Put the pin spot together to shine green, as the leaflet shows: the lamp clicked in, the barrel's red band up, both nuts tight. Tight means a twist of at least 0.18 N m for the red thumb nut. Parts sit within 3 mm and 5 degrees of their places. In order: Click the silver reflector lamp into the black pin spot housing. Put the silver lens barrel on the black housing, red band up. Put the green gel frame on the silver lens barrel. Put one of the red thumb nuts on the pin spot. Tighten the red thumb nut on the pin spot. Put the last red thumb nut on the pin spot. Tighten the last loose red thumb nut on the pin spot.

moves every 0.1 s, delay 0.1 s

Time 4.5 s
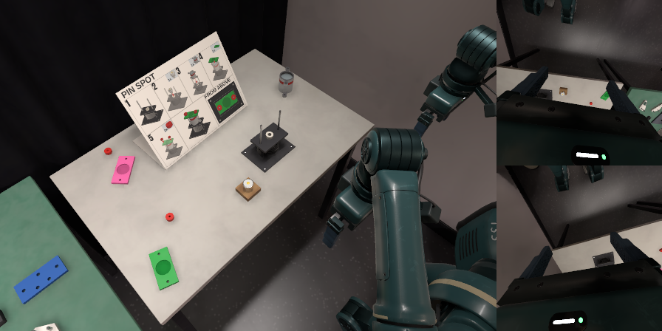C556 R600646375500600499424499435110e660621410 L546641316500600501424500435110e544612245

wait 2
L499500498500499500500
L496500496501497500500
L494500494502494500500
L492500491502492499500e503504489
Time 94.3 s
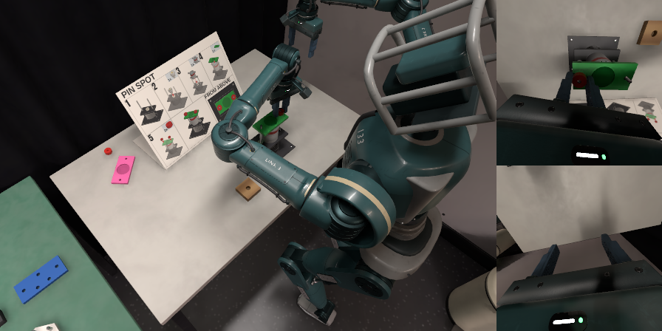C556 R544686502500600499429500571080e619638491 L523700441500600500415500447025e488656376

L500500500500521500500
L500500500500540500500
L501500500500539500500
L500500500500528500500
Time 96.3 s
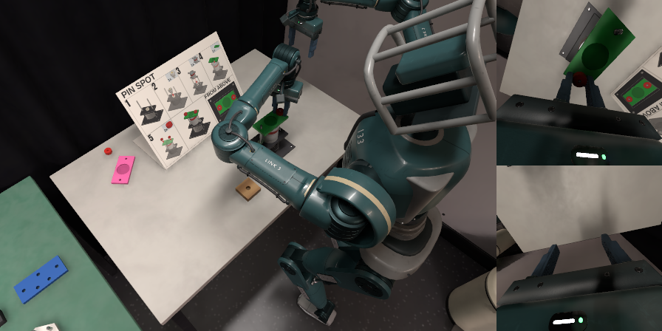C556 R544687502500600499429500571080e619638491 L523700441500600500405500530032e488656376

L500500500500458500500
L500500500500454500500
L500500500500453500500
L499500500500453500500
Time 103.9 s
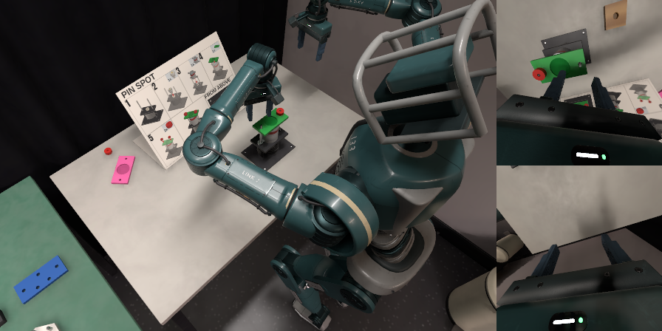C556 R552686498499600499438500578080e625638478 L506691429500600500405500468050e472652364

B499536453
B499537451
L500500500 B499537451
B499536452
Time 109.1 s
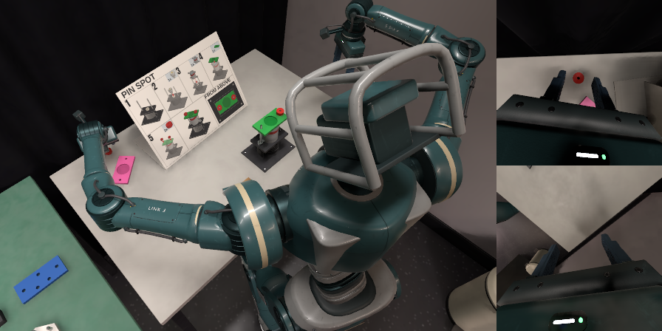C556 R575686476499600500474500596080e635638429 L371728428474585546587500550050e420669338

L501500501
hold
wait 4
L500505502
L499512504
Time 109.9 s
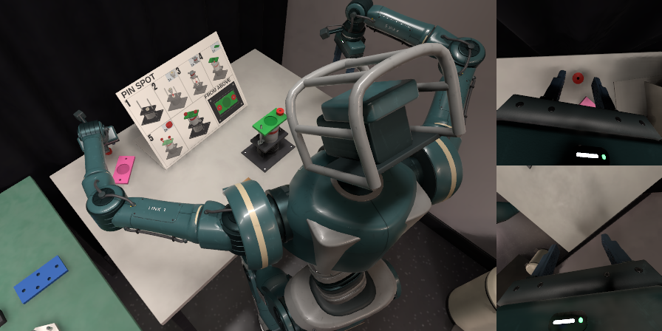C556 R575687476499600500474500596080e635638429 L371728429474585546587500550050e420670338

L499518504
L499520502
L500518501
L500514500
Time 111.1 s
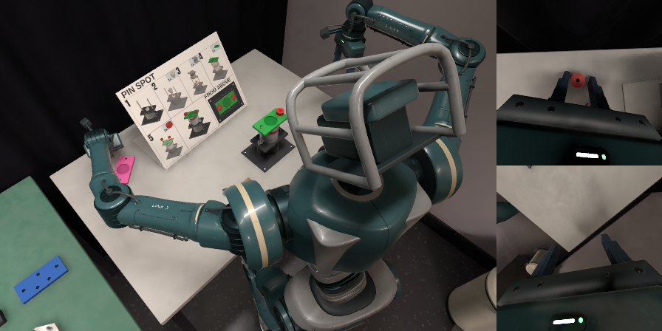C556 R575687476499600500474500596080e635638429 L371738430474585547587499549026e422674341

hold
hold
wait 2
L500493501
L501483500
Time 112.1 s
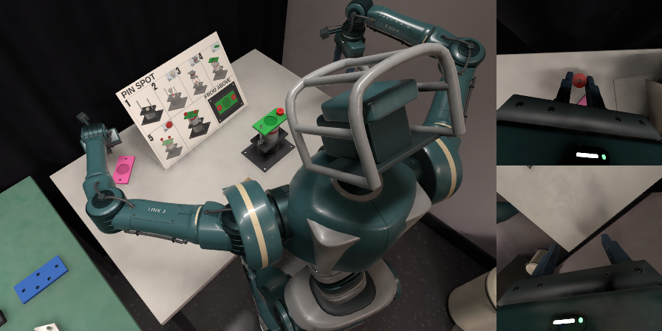C556 R575687476499600500474500596080e635638429 L375725426474585546587500550024e419667330

L536478469
L538478468500501500500
L539479469499502500500
L539479470499502499500
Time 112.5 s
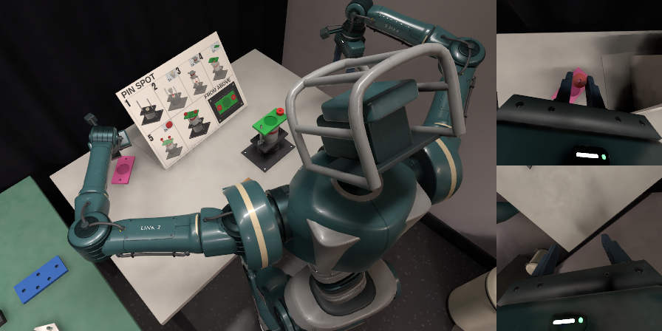C556 R575687476499600500474500596080e635638429 L391716413474584547588500548024e419663312

L541480474
L545481479500501499500
L548482485500502499500
L549483491500502499500
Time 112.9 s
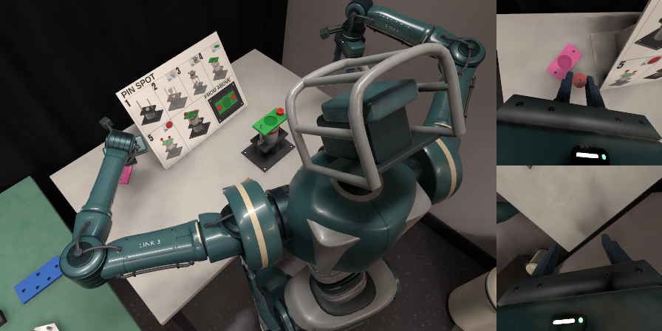C556 R575687476499600500474500596080e635638429 L409707402475585547588500547024e421661301

L551485499499502500500
L552487504499503500500
L552488509
Re500500500 L552489511500502499500e494497533
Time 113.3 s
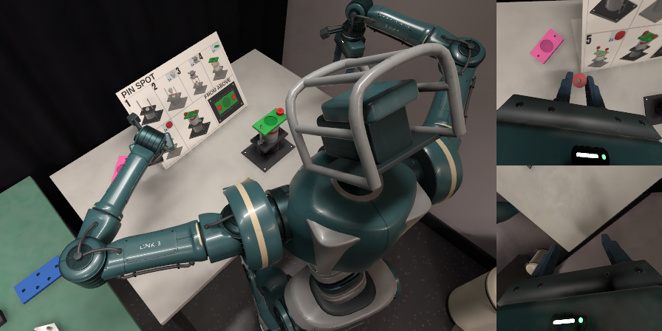C556 R575687476499600500474500596080e635638429 L431701402477585547590500544024e419661308

L551490512500503500500
L551489512500503500500
L552489511500502499500
L551489511500502499500
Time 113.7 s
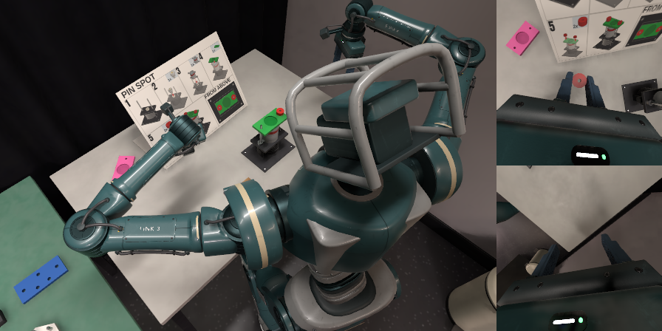C556 R575687476499600500474500596080e635638429 L453696407478585548591500541024e418659326

L551489512500502500500
L551489512500502500500e514488558
L552489512500503500500
L550489511500503500500
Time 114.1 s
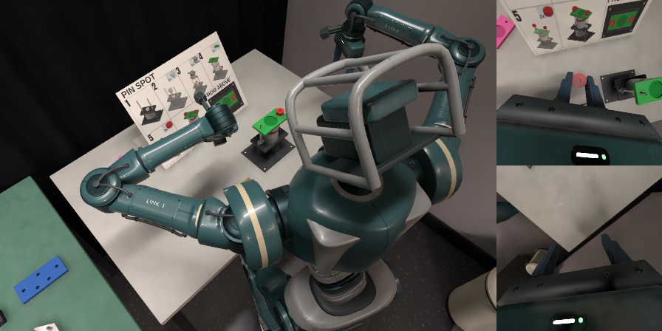C556 R575687476499600500474500596080e635638429 L473692412480585549592500538024e422656345

L551489511
L551490512501502500500
L548491511501503500500e535485543
L544493510500503499500e533476532
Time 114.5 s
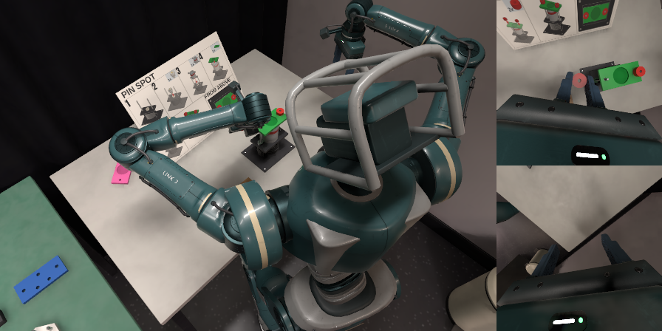C556 R575686476499600500474500596080e635638429 L498687417481585550594500535024e438649373

L533497507e525480521
L520502504
L508502502
L502501501
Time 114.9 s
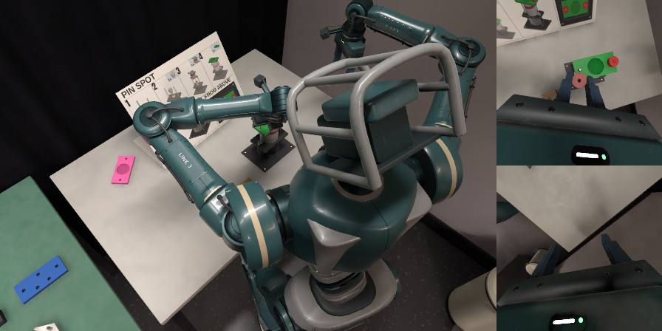C556 R575687476499600500474500596080e635638429 L510686420483585550594500533024e446644379

hold
hold
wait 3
L498505504
L496510509
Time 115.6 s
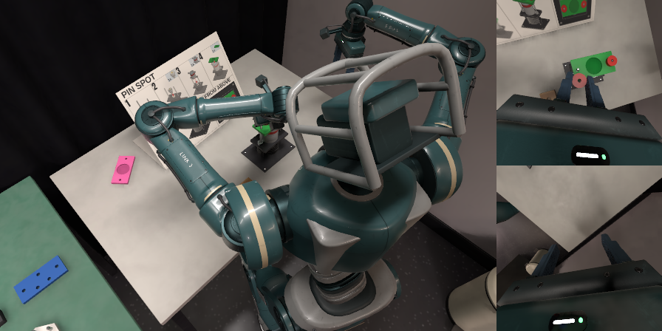C556 R575687476499600500474500596080e635638429 L510686420483585550594499533024e446645379

L494514513
L494515514
L496514510
L498512505
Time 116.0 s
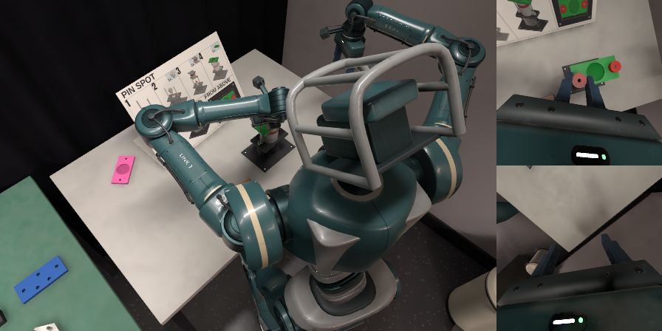C556 R575687476499600500474500596080e635638429 L508691425483585550594500533024e445648379

L499510502
L500507500
L501504500
hold
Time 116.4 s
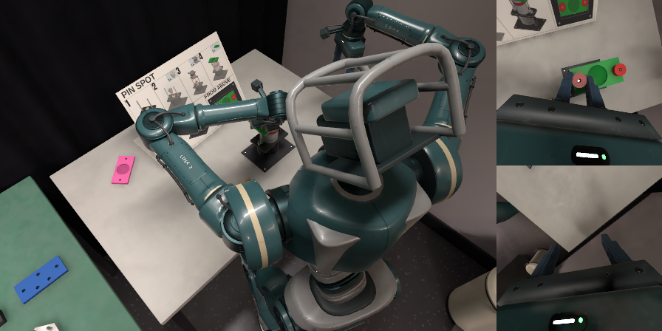C556 R575687476499600500474500596080e635638429 L507696426483585550594500533024e444651380

hold
hold
L500504500
L500507500
hold
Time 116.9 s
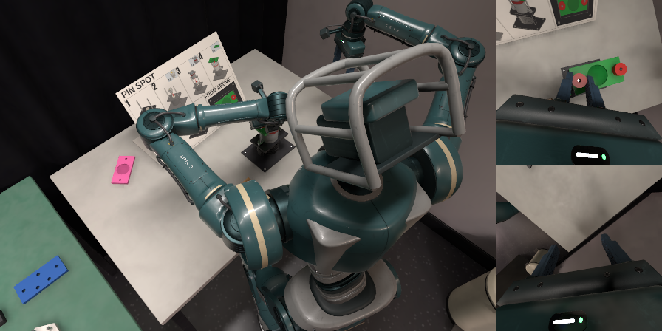C556 R575687476499600500474500596080e635638429 L507697426483585550594500533024e444652380

hold
hold
L501500500
L501501500
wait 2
L500500500500501500520
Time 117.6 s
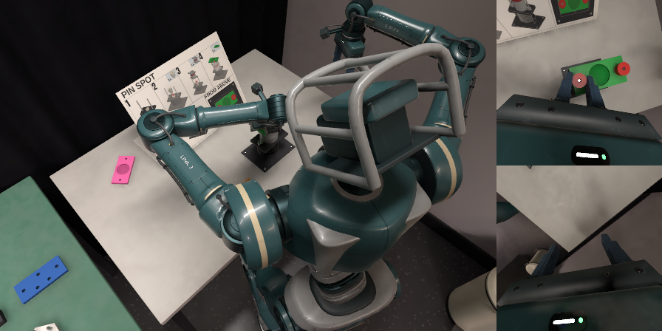C556 R575686476499600500474500596080e635638429 L507698426483585550594500533024e444652380

L500500500500499499500
L500500500499493496500
L500500499497486491500
L500501499495475484500
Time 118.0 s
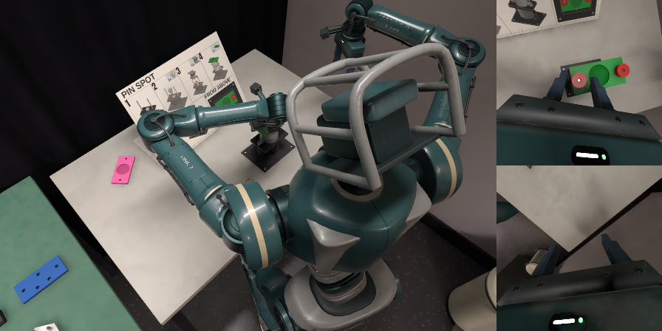C556 R575687476499600500474500596080e635638429 L507698426484587547590494542044e444653380

L500502500493466480500e500507501
L500501500491461480500
L500501499491460481500
L500501499490459483500
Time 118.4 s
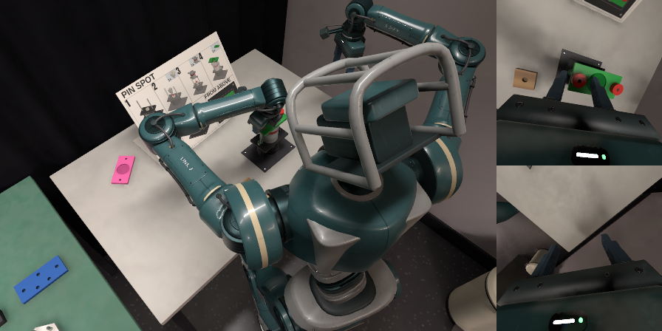C556 R575687476499600500474500596080e635638429 L507699426490595528551480584044e445657381

L500501499489458486500
L501500499488458489500
L501500499488459491500e504494503
L500500499490467493500
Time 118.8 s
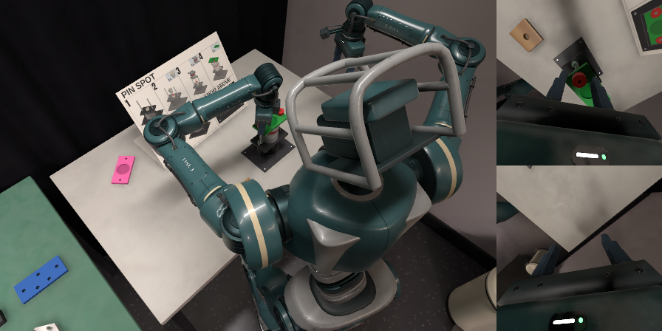C556 R575687476499600500474500596080e635638429 L508699425497600507489493599044e447658383

L500500499493477496500e502493501
L500500500496488499500
L500499501499496500500
hold
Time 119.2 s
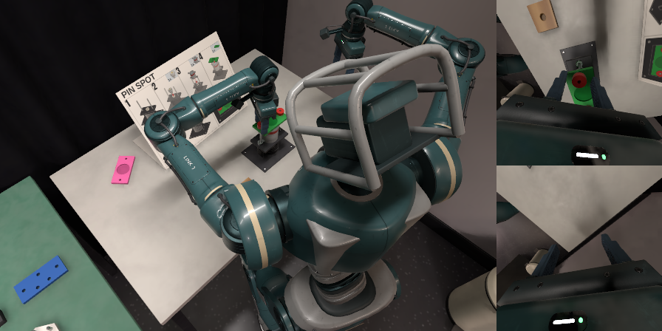C556 R575687476499600500474500596080e635638429 L508699425500600499467500594044e447657383

hold
hold
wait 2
L500500500500500500460
L500500500500500500460
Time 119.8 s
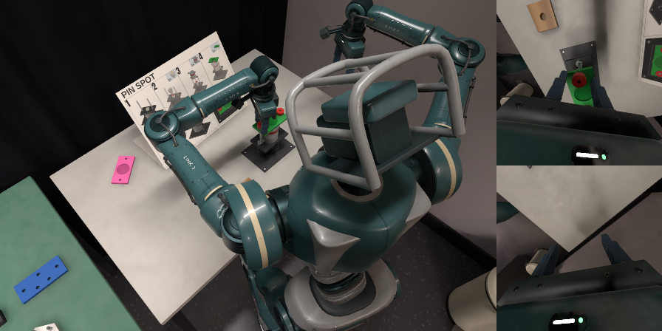C556 R575687476499600500474500596080e635638429 L508699425500600500467500594041e447656383

L500500500500500500460
hold
hold
hold
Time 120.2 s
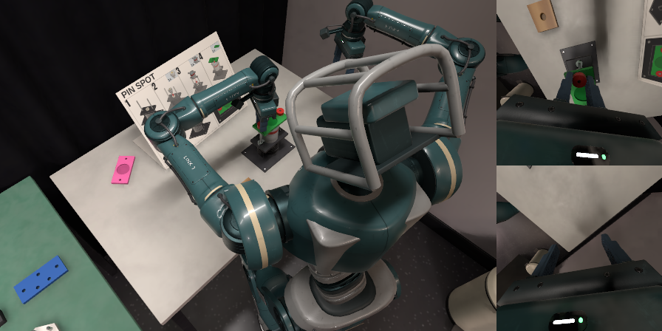C556 R575687476499600500474500596080e635638429 L508699425500600500467500594024e447656383

L500500500500513500500
L500500500500536500500
L500500500500553500500
L500500500500559500500
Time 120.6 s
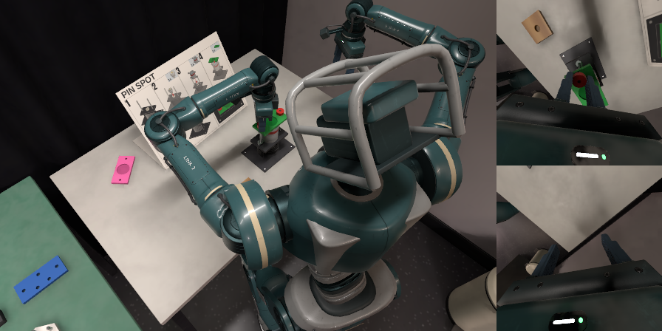C556 R575687476499600500474500596080e635638429 L508699425500600500512500599024e448657383

L500500500500559500500
L500500500500559500500
L500500500500559500500
L500500500499559500500
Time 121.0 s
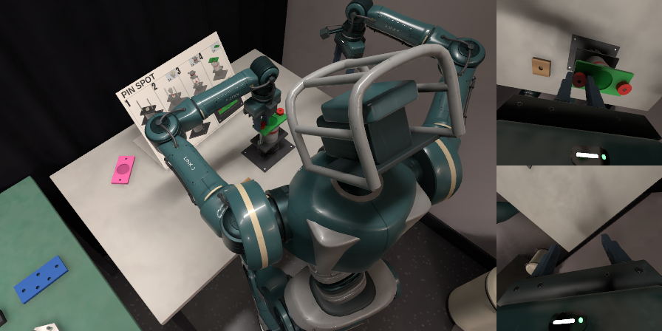C556 R575687476499600500474500596080e635638429 L508699425500600500578500563024e448658383

L500500500499558500500
L500500500500559500500
L500500500500559500500e498491498
L500500500499559500500
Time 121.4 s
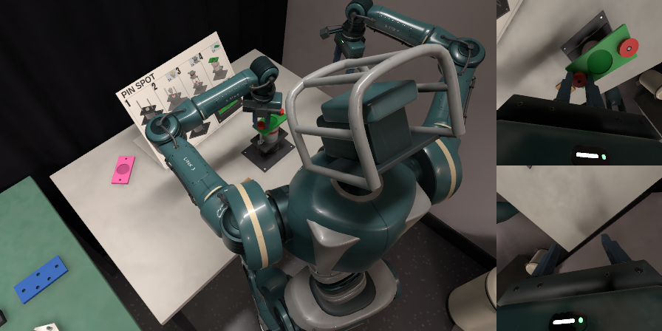C556 R575686476499600500474500596080e635638429 L508699425500600500596500471024e447657383

L500500500499559500500
L500500500500559500500
L500500500500559499500
L500500500499558500500
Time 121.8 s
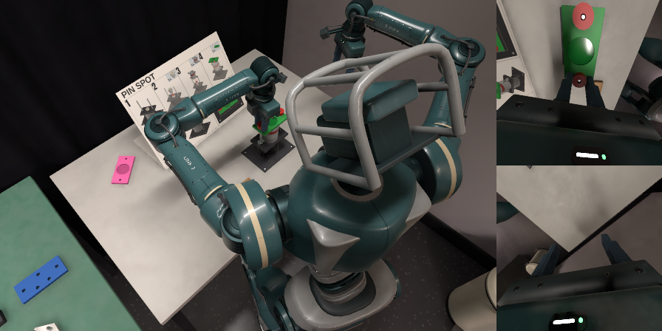C556 R575687476499600500474500596080e635638429 L508699425500600500549501413024e447657383

L500500500499559500500
L500500500499559500500
L500500500499559500500
L500500500499558500500
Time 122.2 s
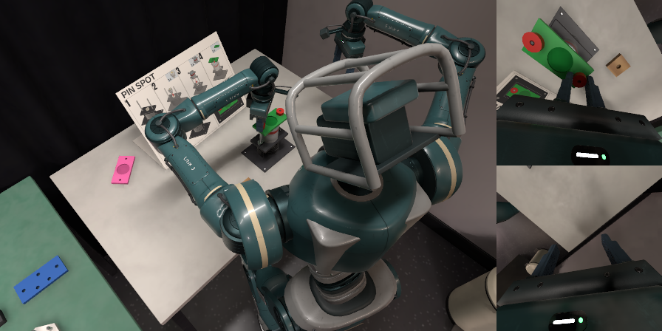C556 R575687476499600500474500596080e635638429 L508699425500600500454500411024e447659383

L500500500499559500500
L500500500499559500500
L500500500500558500500
L500500500500558500500
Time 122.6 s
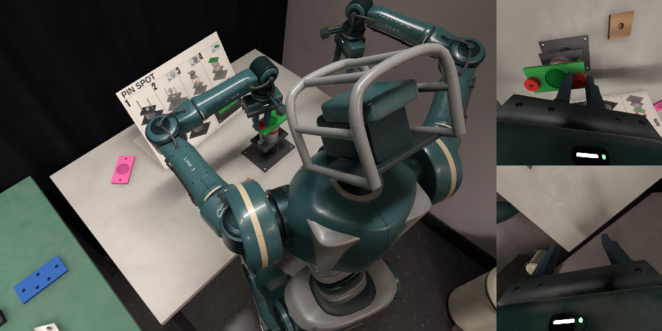C556 R575687476499600500474500596080e635638429 L508699425500600500402500478024e448660383

L500500500500558500500
L500500500500559500500
L500500500500546500500
L500500500500523500500
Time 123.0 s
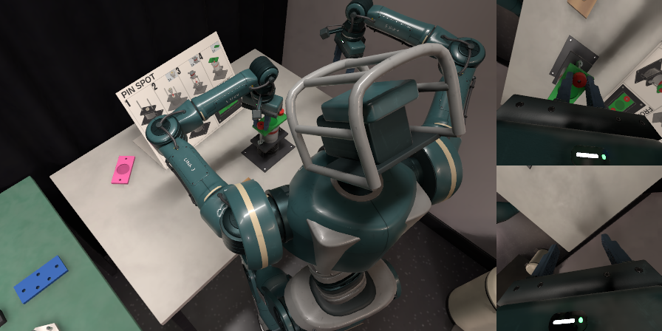C556 R575687476499600500474500596080e635638429 L508699425500600500416500555024e448660383

L500500500500506500500
hold
hold
L500500500500480500516e499492499
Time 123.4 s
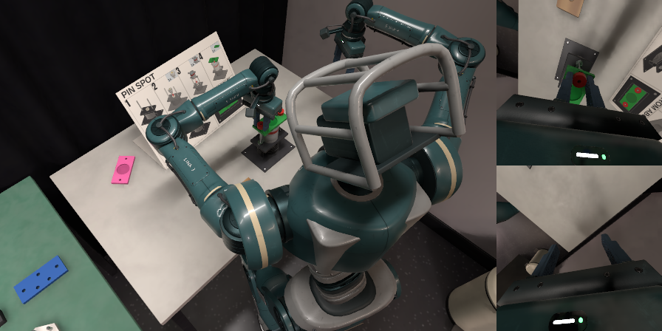C556 R575687476499600500474500596080e635638429 L508699425500600500419500559024e448660383

L500500500500460501500e498484498
L500500500500449500500
L500500500500444500500e500491499
L500500500500442500500
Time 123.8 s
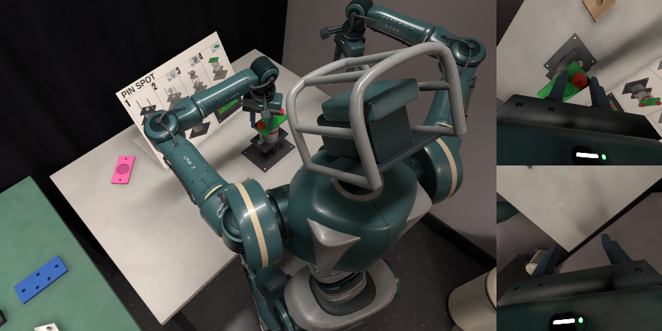C556 R575687476499600500474500596080e635638429 L508699425500600500400500494040e447655383

L500499500500441500500
L500500500500441500500
L500500500500441500500
L500500500501442500500
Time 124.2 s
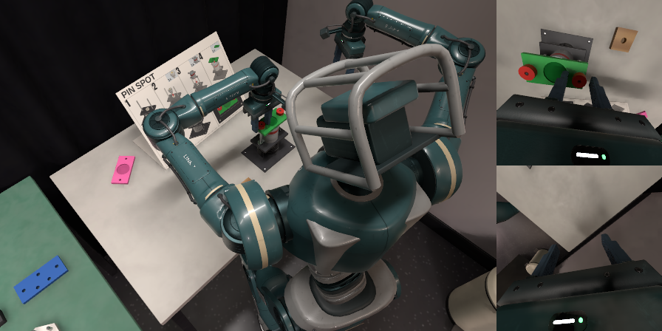C556 R575686476499600500474500596080e635638429 L508699425500600500441500419040e447654382

L500500500501442500500
L500500500500441500500
L500500500500442500500
L500500500500442500500
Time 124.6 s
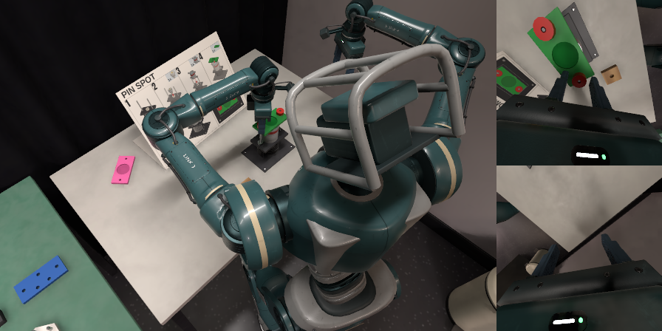C556 R575687476499600500474500596080e635638429 L508699425500600500524500403040e447653382

L500500500500441500500e500492499
L500500500501441500500
L500500500501442501500
L500500500500441500500
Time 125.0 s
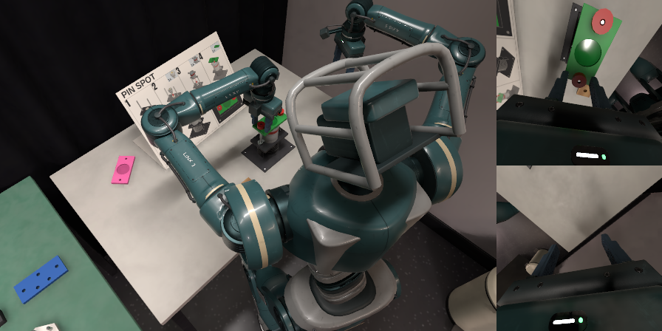C556 R575687476499600500474500596080e635638429 L508699425500600500590500456040e447650382

L500499500500442500500
L499500500500441500500
L500500500500441500500
L500500500500441500500
